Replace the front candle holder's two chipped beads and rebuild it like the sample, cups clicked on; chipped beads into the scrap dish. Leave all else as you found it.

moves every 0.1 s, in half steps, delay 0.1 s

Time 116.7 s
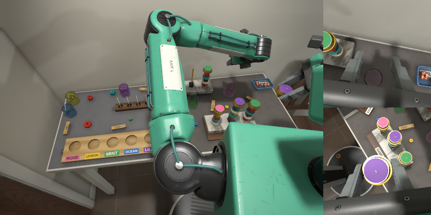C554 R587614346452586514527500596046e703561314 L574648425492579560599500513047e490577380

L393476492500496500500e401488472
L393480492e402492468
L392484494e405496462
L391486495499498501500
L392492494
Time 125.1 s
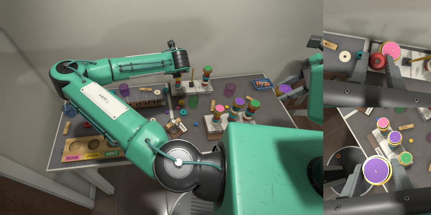C554 R586614347452587514527500596046e702561314 L507653419493580560599501510028e425594347

L599474501501504499500e571478565
L581480501501504499500
L564488499
L537502498500502500500
L514512499
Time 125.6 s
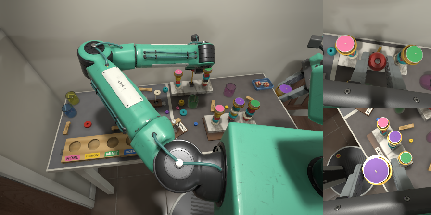C554 R587614347452586514527500596046e702561314 L529649419496580560600500507028e442589363

L501510499
L500502497
hold
hold
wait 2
L497500497
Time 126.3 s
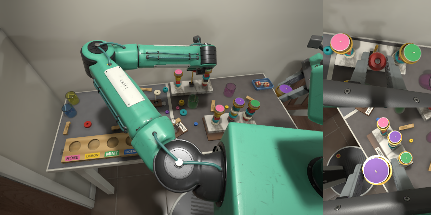C554 R587614347452586514527500596046e702561314 L530651419496580560600500507028e444590365

hold
hold
hold
L499500510
L498500523
L497504533
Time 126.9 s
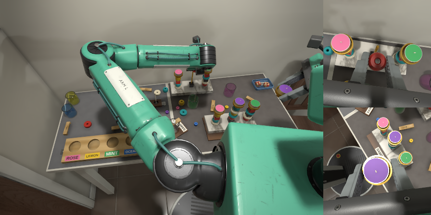C554 R586614346452586514527500596046e702561314 L530651420496580560600500507028e444590365

L497506536
L497510524
L499516510
L500526500
L500536497
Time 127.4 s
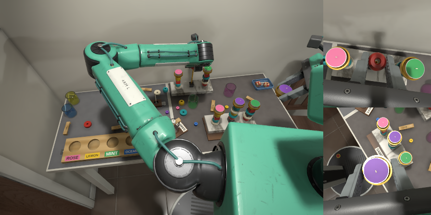C554 R586614347452586514527500596046e702561314 L529654428496580560600500507028e445592366

L500548497
L500562497
L500566497e515526511
L500566497e513528509
L500556497
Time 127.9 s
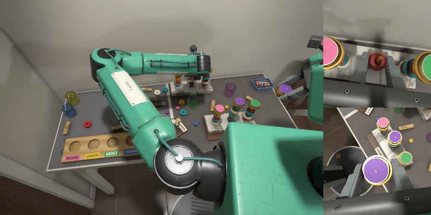C554 R586614347452586514527500596046e702560314 L529669428496580560600500507028e447599368

L500544497
L500528497
L500518497
L500508497
L500500497500500500513
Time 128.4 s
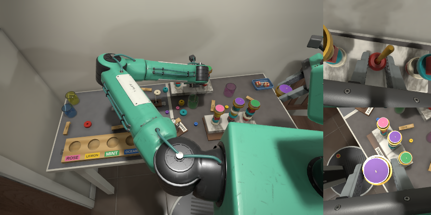C554 R586614347452586514527500596046e702561314 L529681428496580560600500507028e448605369

hold
hold
hold
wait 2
L500480497
L500460497
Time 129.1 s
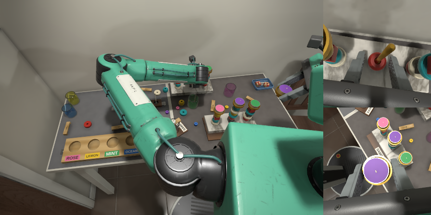C554 R586614347452586514527500596046e702561314 L529681428496580560600500507041e448605369

L500436500
L497420497500496500500
L494406492499478499500e509450502
L491400486496460499513e523448510
L489398482496448499500
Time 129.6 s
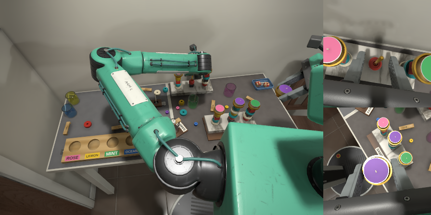C554 R586614346452587514527500596046e702561314 L528663427492580559599499514041e447596368

L488396481496442499500
L488394478496442499500
L488392475496440499500
L488396475496440499500e543434507
L489396476496440499500e545404495
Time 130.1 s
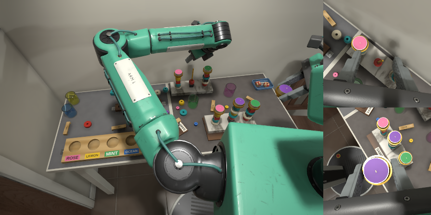C554 R587614347452586514527500596046e702561314 L525634422466583544578499562054e455583371

L490394475497442497500e543390482
L489394474498442496500e544390473
L490398475498442496500e544396464
L490404475498444496500e545402460
L492434476500448497500e540424466
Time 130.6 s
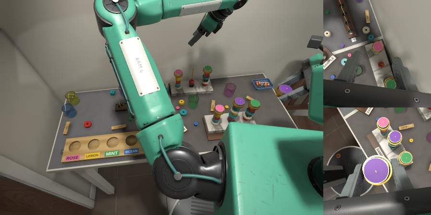C554 R587614346452586514527500596046e702561314 L523606415451585517533500594054e466554364

L492466476500450497500e534446474
L493500478501450496500e521478492
L496522478501446496500e509502505
L495538476501442496500e501516511
L495544476503442494500e492520512
